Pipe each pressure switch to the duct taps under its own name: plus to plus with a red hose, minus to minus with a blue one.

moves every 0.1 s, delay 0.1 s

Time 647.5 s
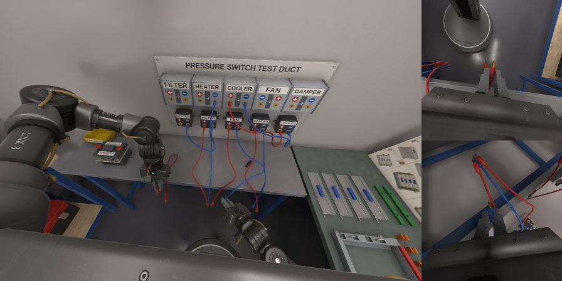C549 R515674309454546576418446483012e592641211 L440654312496595468401499510012e392556327 E506549

R504447514476517538500 L508475523505452496500
R504456518476516537500 L506478525503453495500
R506461522475516536500 L506481524500454494500e468496477
R508465524475516534500 L507483523499456493500e472498478
R510468525475515532500 L507486522497459492500e475502479
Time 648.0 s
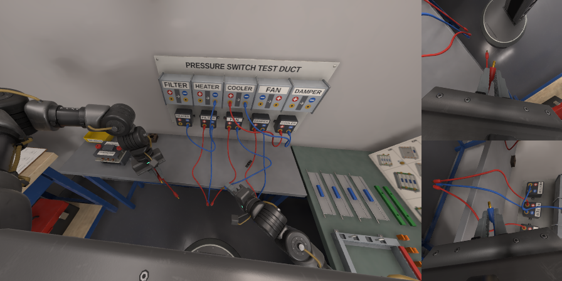C549 R517647316446544572469410532012e601639224 L444641321523596482423506437012e375551315 E506549

R511467525475514532500 L506488521495460491500e477504478
R511468523476513530500 L505491519493461490500e479508479
R513467522475513529500 L505492518492462489500e481509480
R515465521475513529500e534457551 L505494518491463487500e482510480
R517463521473514530500e532453545 L505494519489462486500
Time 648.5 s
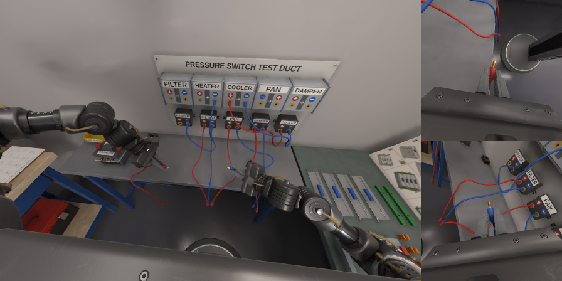C549 R522631328440543567526431568012e618626252 L447635331546589497483505402012e364554305 E506549

R519461521471514531500 L505495520486461484500
R521458521469515532500 L506495521483461481500
R523456520467516533500 L506497523481460478500
R524456518465516534500 L506498526479461476500
R525457517463516534500 L506498529476462474500
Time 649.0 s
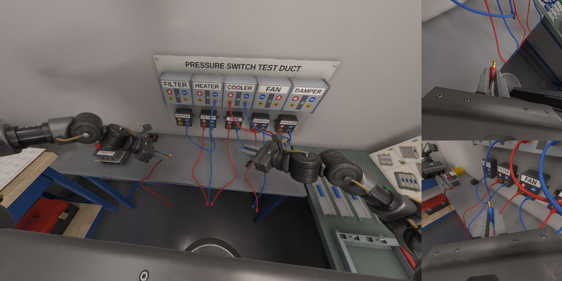C549 R532610338434541562567495574012e633602269 L449633341566574514546475415012e357560295 E506549

R524461516463516533500 L506498532474465473500
R523466520461516533500 L506498539473467471500
R522474526461516532500 L507499545474471471500e510522508
R521483537463515530500 L507499552477477474500
R519492544468513525500 L508499554482484480500
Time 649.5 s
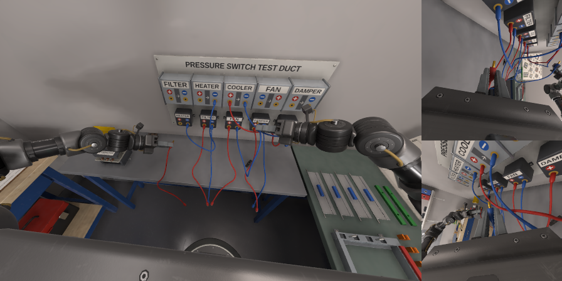C549 R544592349426539555562573531012e640587274 L452632360582548532556421474012e357571294 E506549

R516499547478509517500 L507500551490491488500
R511502542489504508500 L506501543
R506503530 L504501529
R503501517500501500500 L502500517
R501500507 L501500507
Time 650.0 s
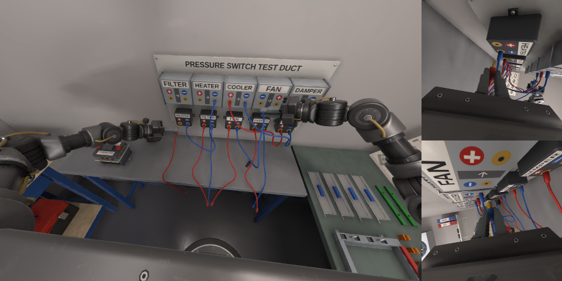C549 R551590368423538551542591496012e634585282 L455632382585538537542409495012e368578304 E506549

L501499502500500500500
R500500500500500500500
hold
hold
R500500500
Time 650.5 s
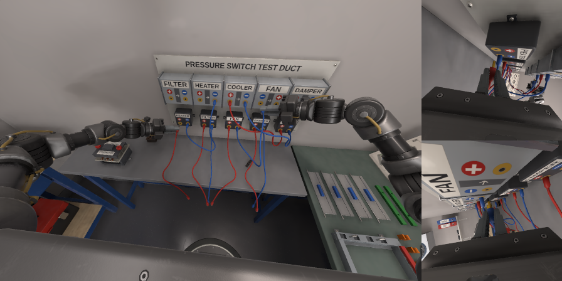C549 R552590371423538552542591496012e633585284 L456632384585538537542410495012e369578306 E506549

hold
hold
hold
hold
hold
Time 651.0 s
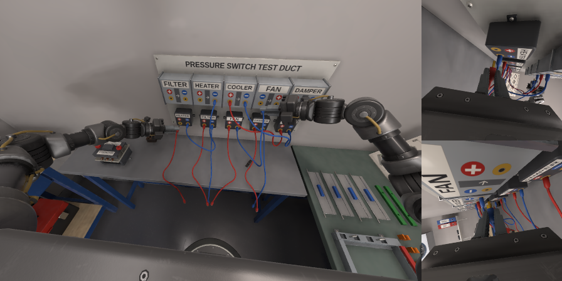C549 R552591371423538552542591496012e633585284 L456632384585538537542410495012e369578306 E506549

hold
hold
hold
hold
hold
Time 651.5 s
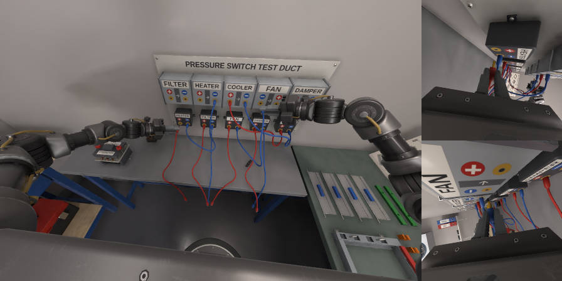C549 R552590371423538552542591496012e633585284 L456632384585538537542410495012e369578306 E506549

hold
hold
hold
hold
hold
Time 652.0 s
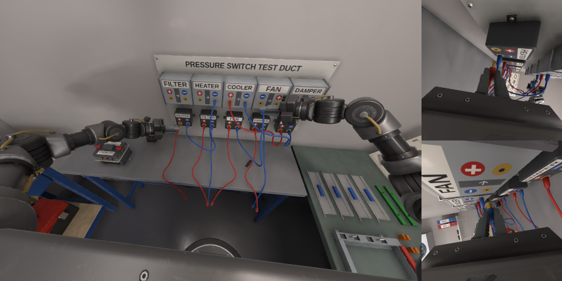C549 R552591371423538552542591496012e633585284 L456632384585538537542410495012e369578306 E506549

hold
R500500506
R501501511
R501501513
R501500511 L499500501
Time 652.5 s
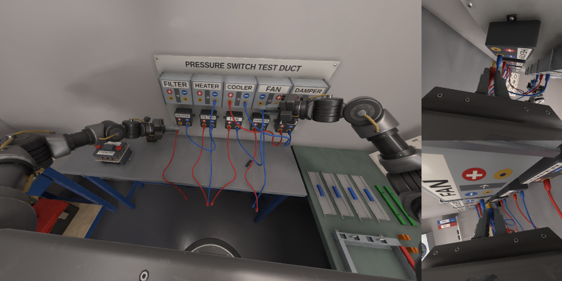C549 R552591373423538552542591496012e632585285 L456632384585538537542410495012e369578306 E506549

R501499508
R501499506
R501500505
R501500506
R501500507
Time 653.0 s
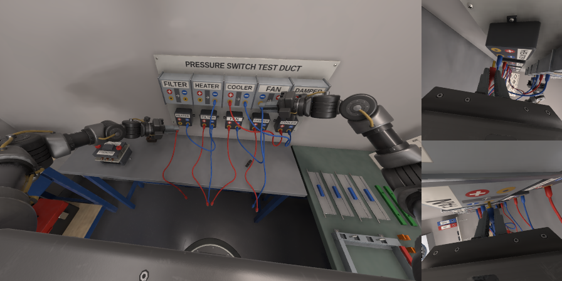C549 R552591377423538552542591496012e630584288 L455632384585538537542410495012e369578306 E506549

R501499508
R501499508
hold
hold
hold
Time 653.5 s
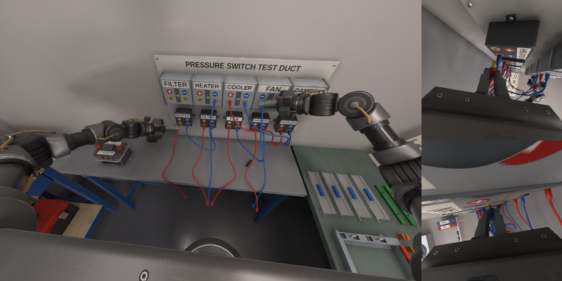C549 R552591380423538551542590496012e629583290 L455631385585538537542410495012e369578306 E506549

hold
R501500509
R501500515
R502500520
R502500525
R503500527
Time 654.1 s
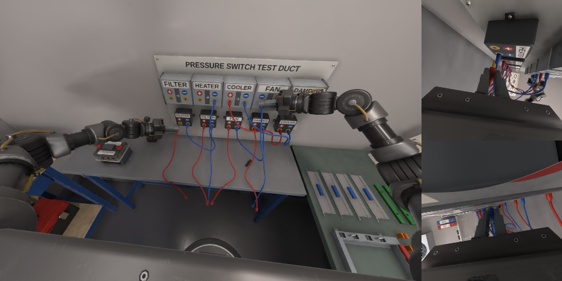C549 R552591382422539550542590496012e627582294 L455631385585538538542410495012e369578308 E506549

R503500526
R503500526
R502500525
R501500517 L500506508
R501500509e506502493
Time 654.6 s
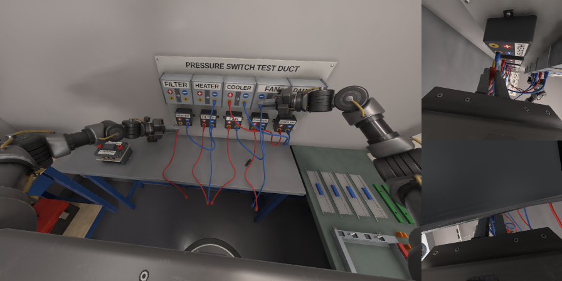C548 R552591384422539548543590496012e626581297 L455630386585537538542410495012e369578309 E506549

R500500503
R500500499 L501503504
R499500498 L501501501
hold
R500500499
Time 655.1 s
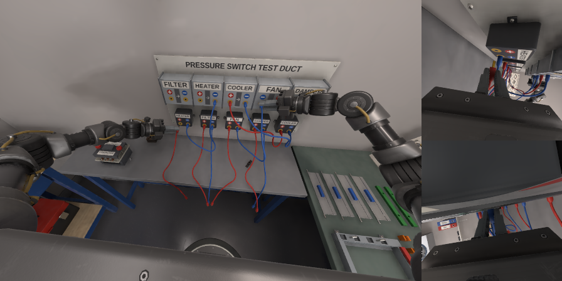C549 R552591380423538551542591496012e629583290 L455632384585538537542410495012e369578305 E506549

L501499500
hold
R500500498500500500516 L501499502
L502500507
L502500510
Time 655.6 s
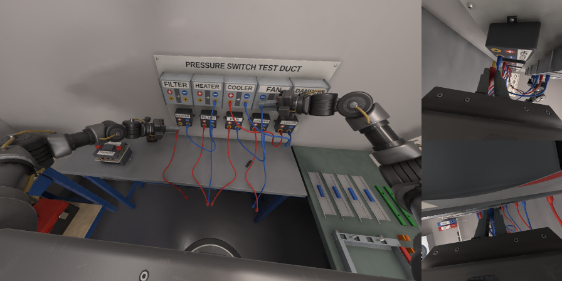C549 R553591380423538552542591496012e629583290 L456632385585538537542410495012e370578306 E506549

R500499499 L502499510
L500499509
L500500507
R500500500 L501500506
L501500506
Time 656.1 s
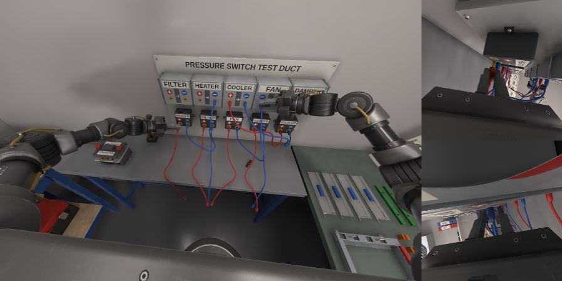C549 R552591380423538552542591496028e629583290 L456632389585538537542410495012e373579309 E506549

L501499507
L501499508
L501498508
hold
hold
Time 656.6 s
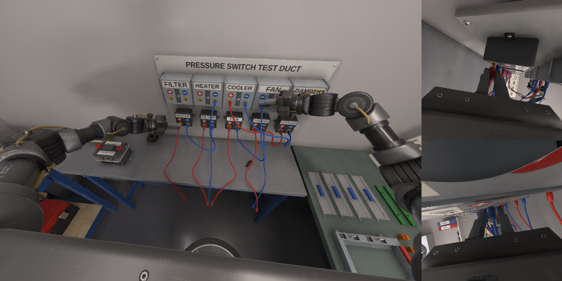C549 R552591380423538552542591496028e629583290 L457632392585538536542410496012e375579311 E506549

hold
hold
hold
R501501502
hold
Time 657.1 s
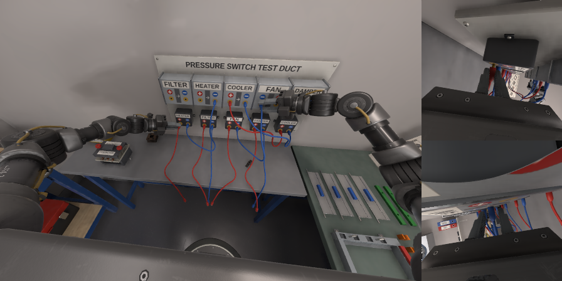C549 R552591380423538552542591496028e629583290 L457632392585538536543410496012e376579311 E506549

R501501502
hold
hold
hold
hold
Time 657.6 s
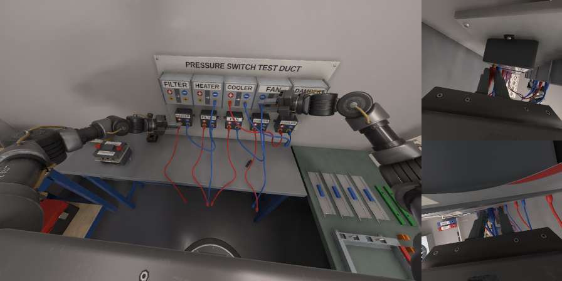C549 R553591381423538552542591496028e629583290 L457632392585538536543410496012e376579311 E506549

hold
hold
L501499505
L502498509
L502498515e509498508
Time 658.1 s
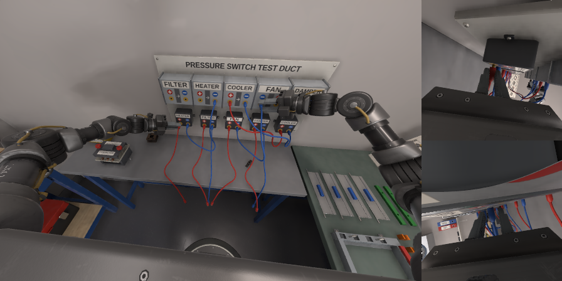C549 R553591381423538552542591496028e629583290 L457632393585538536542410496012e376579311 E506549

L503498520e512498511
L503499525e514499511
L503499527
R502504506 L504499527
hold
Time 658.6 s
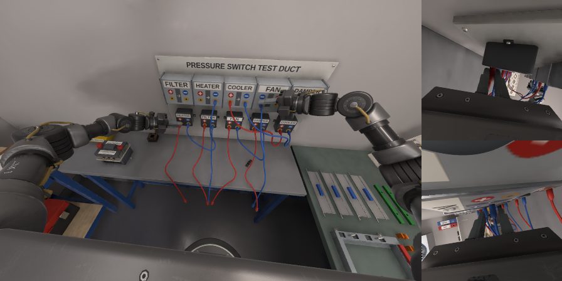C549 R553590381423537552542591497028e629583292 L457632397586539533542409496012e380578317 E506549

hold
L503499516
L502499508
L502499502
R500502504 L501499498
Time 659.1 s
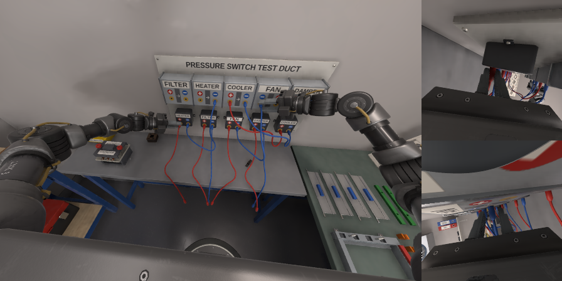C549 R553591381423538552542591496028e629583290 L457632395585539534543410496012e379578314 E506549

L501498498
L502498498
R500500499 L501498498
hold
hold
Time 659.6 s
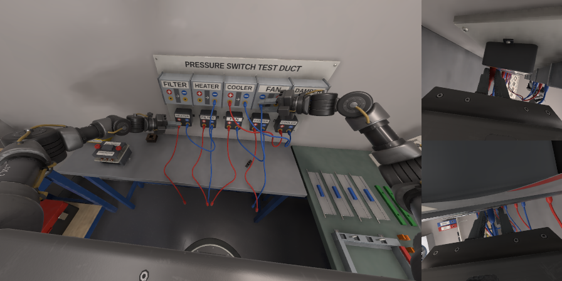C549 R552591380423538552542591496028e629583289 L457632393585538537543410496012e376578311 E506549

R500499499 L500499499500500500500 B500500500
hold
hold
hold
hold
hold
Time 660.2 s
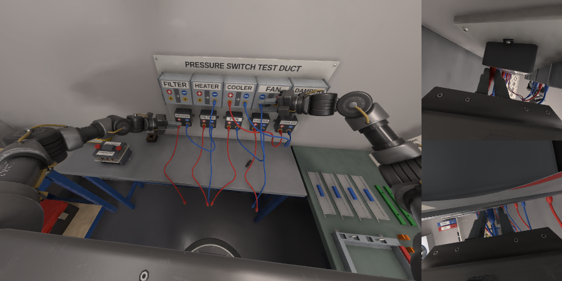C549 R552591381423538552542591496028e629583290 L456632394585538537543410496012e376578311 E506549

hold
hold
L500500500500500500516
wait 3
R501499499 L499499499
R505497495 L494496495
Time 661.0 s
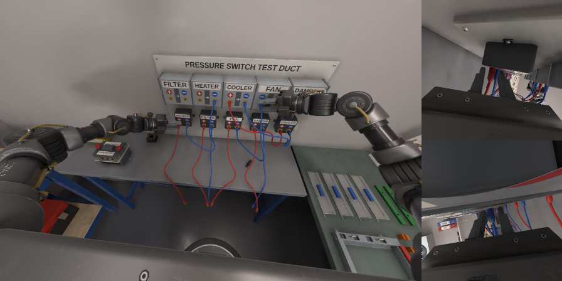C549 R552591381423538552542591496028e629583290 L456632394585538537543410496028e376578312 E506549

R511494488 L487492489501500500500
R516489475503499498500 L479487478503501501500
R517485463509497494500 L476483467508503503500
R510486456521492484500 L479481459521507510500
R501490454531487476500 L485481455533512517500
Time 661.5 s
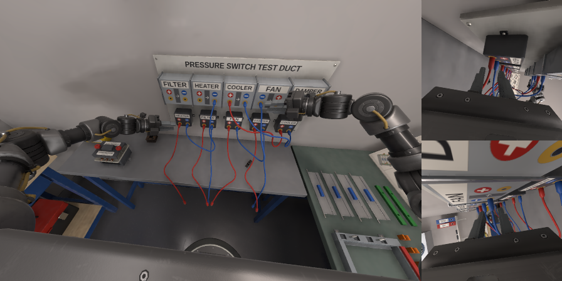C549 R558587372424538553545589502028e636582282 L449628385584538538544411491028e367575304 E506549

R493495458537484471500 L492481455539515521500
R489500465538484469500 L496482456541516522500e475479469
R486504474539483468500 L499483457542517524500
R486509481538483467508 L500485459541517525508
R484515487538483466500 L501488461541518526500
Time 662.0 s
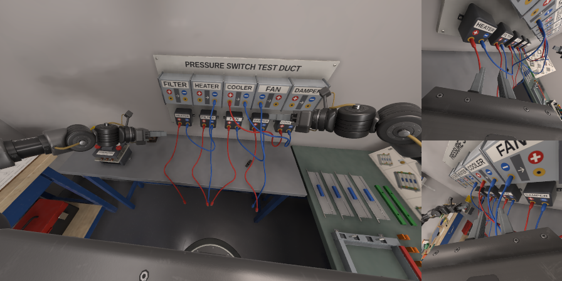C549 R555585353429540558571539559028e644579270 L445618363580540544559457432028e352564287 E506549

R483520491537483465500 L501492464541518526500
R479527492536483465500 L500497468540518527500
R476533491534483465500 L499503472540518528500
R474541486532483465500 L497510475539519528500
R472545482531484466500e483537495 L497517476538519529500
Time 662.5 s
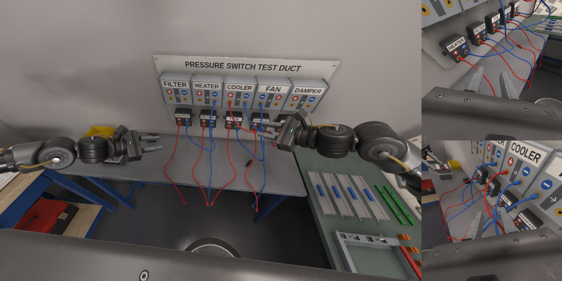C549 R545597347436542565546453576036e641587271 L445615346575543550534540415036e346561275 E506549

R471549477529485468500 L498523476537519529500
R472551474527485469500 L499526474536518529500
R474550472524487471500 L499530474533517527500
R476547472521488474500 L500531475530516525500
R477545471520489475500 L501534475528515524500
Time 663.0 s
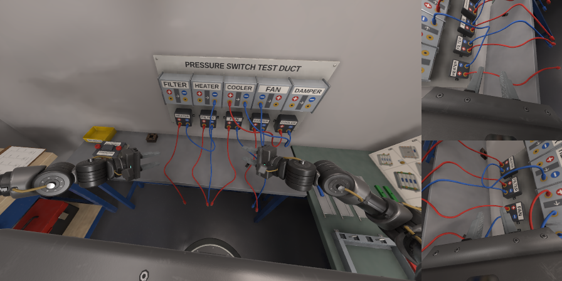C549 R531621336442543569490412546036e629611263 L443627333569546556479587455036e345565270 E506549

R479543471519489476500 L502535475527515524500e506521505
R481542469518489475500 L503538474526514524500
R482542467519489475500 L505541474525514524500
R483543466519488474500 L505544473524514524500
R483546463520487471500 L506550473525515525500
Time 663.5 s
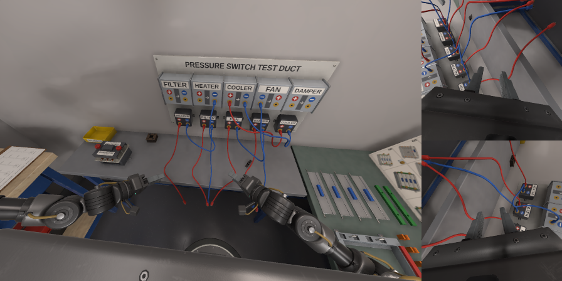C549 R520644320447544572446417511036e609635233 L445645320565547560438578507036e348578272 E506549

R484550462522486468500 L506558474525515526500e523550502
R485557464522485467500 L507566477524515525500e528554502
R486565471521486467500 L507571482522514524500e533555500
R486568483517488473500 L508572489517511519500e535552498
R486569493511492482500 L509570497510506512500e537547498
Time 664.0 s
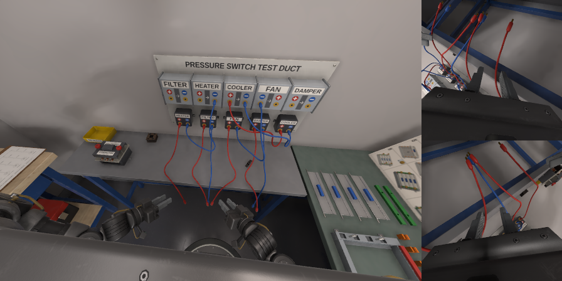C549 R513671303453545576414459470036e592640206 L448676308560548564420534550036e360602273 E506549

R487563502506495490500 L509562502505503506500e536539498
R488553506 L509551506
R491538509 L508537506
R494523507 L506523506
R496512505 L503512504
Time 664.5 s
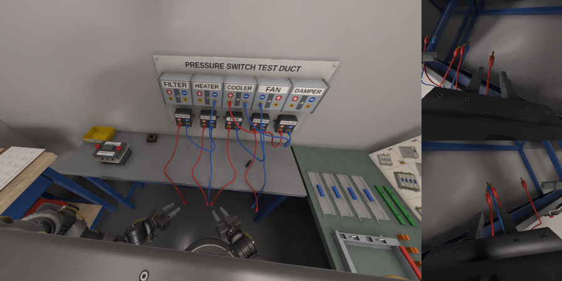C549 R506700303454544577411479459036e581644211 L453705309560547565421520558036e377621271 E506549

R498506502 L501505503
L500502501
hold
hold
hold
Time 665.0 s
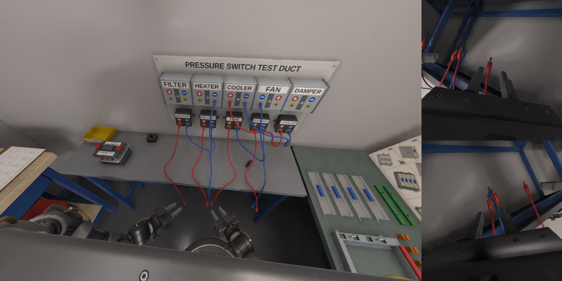C549 R505703304454544577411479459036e579644213 L453708310559548565421520558036e379623271 E506549

hold
hold
R499499499 L500500501
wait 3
R496505509500501500485 L504498502
R492510518 L507497504
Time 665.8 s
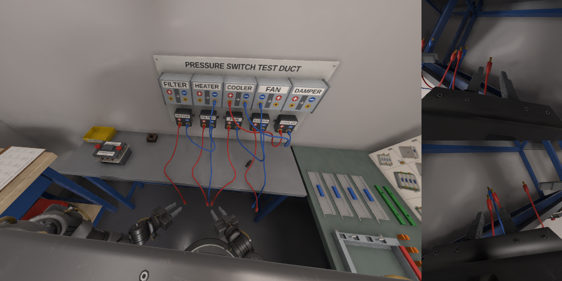C549 R505703304454544577411479460036e579644213 L453708310559548565421520558036e379623271 E506549

R490512523 L511500509501499500500
R490512521 L513504513
R492510516 L514507514
R494506511 L512508513
R496503506 L509507510
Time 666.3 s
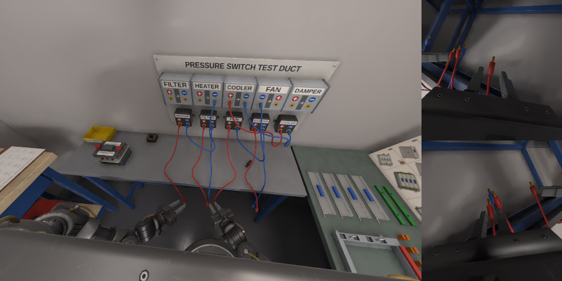C549 R500708313455544578411479460021e572646222 L459709315559547566420519557036e383625273 E506549

L506505507
R500501501
L501501501
hold
R500500499
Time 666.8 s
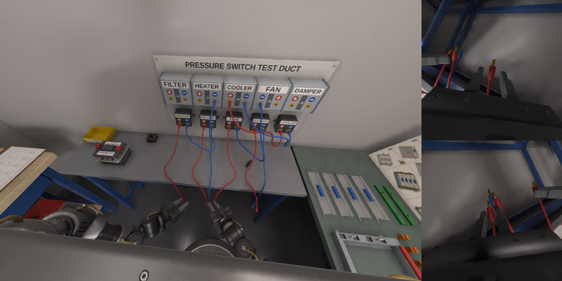C549 R499709315455544578411479460021e570647224 L461711318559547566420519557036e387627274 E506549

R500500499500500500479 L500500500500500500464
hold
hold
hold
hold
hold
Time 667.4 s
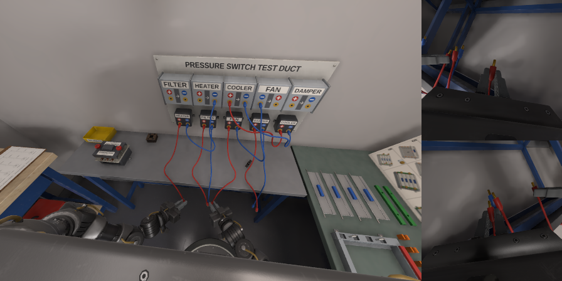C549 R499709315455544578411479460012e570647224 L461711318559547566420519557012e387627275 E506549

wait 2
R500493498 L499493497
R500483496 L499483495
R499468492500501502500 L498469492499499499500
R499454490498502506500 L499455490497498496500e474478506
R499439488492506515500 L499441488491494488500e467471505
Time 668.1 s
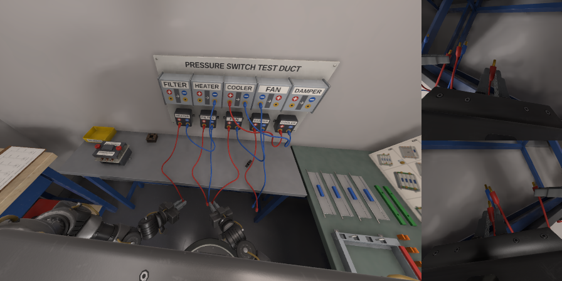C549 R499703313455544578411478461012e573646220 L461705316558548566420520557012e382624275 E506549

R501430489486510523500 L500432489484490481500e464467502
R503428492482513529500 L501428493478487475500e465464500
R504429496479515534500 L502429498475485471500e468463501
R507435503477516536500 L502436505472484469500e474464504
R509440508475517537500 L503444511469482468500e478465508
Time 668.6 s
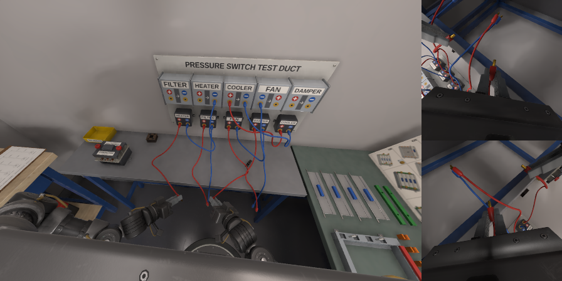C549 R500669309450544575424437487012e578644209 L461672312562547563425559530012e366607277 E506549

R511450514475516537500 L504453518468483469500
R511457518475516536500 L504459522469483470500
R513465521475515533500 L504465523471485473500
R514469522476514530500 L505468523472486475500
R515472523477513529500 L505469523472487477500
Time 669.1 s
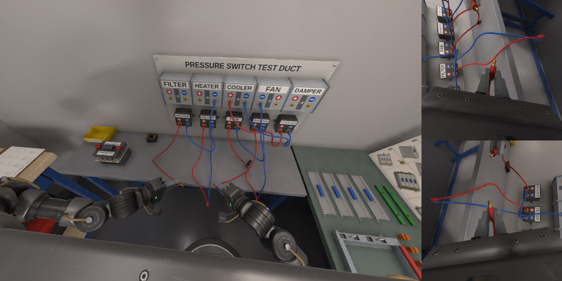C549 R505644315444543571478410537012e587644222 L463648320568545558466589471012e357591281 E506549

R517473522477512527500 L505469522473487479500
R520472522477512527500 L506468522473487479500
R523471522477512526500 L507467521473487479500e499474515
R525470521476512526500 L508466520472487479500
R527468520475512527500 L508464520471487479500
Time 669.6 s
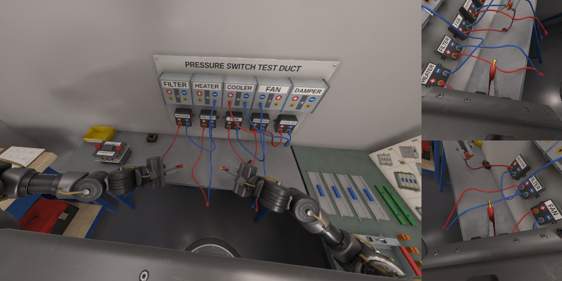C549 R515630327439542567529433568012e609632251 L466632331573544553509570429012e356578288 E506549

R531465519473513528500 L510461521468486477500
R535462519471513529500 L512459521465485476500
R540458519469514531500 L514456521462484475500
R543458518467515532500 L516455521461484475500e509471519
R543459515466515532500 L517457519459483475500e511473519
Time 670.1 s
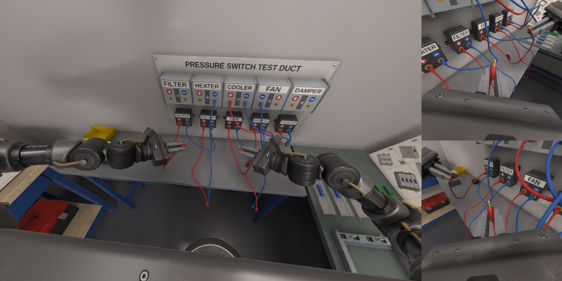C549 R531611337433541562565493575012e631606267 L471612342578542547547510412012e357565295 E506549

R543460513464516532500 L517459517458483475500e510475517
R542465515463516531500 L517464519457483476500
R541471521462515531500 L517470524456484476500
R539479531463515529500 L517479533457485477500
R537488541466514527500 L516489543460486480500
